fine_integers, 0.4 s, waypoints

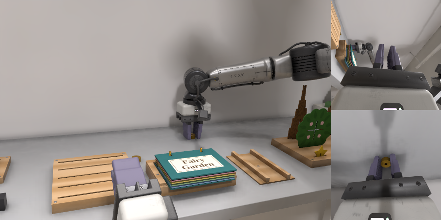R 583 -337 13, 0 0 -100, 59 81 0, 23. L 434 145 136, 73 -53 42, -34 25 91, 13. Base. Camera 181 430 343, 53 -80 -28, -83 -56 4
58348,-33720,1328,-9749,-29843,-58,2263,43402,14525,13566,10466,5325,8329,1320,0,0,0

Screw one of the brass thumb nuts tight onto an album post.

57529,-32272,4558,-8045,-30429,-47,1261,43400,14526,13568,10466,5324,8330,1320,11,-13,1
